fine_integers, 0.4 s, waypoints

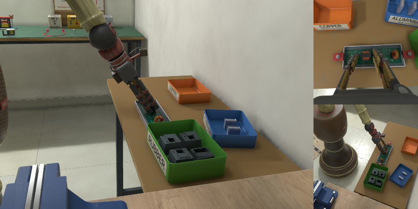R 698 -52 42, 55 7 -84, 13 -99 0, 50. Camera 580 -1002 451, 14 91 -40, 99 -13 4
69762,-5194,4153,-29693,-1922,-8901,5044

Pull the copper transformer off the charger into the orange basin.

69800,-5166,4038,-29694,-1903,-8917,5042
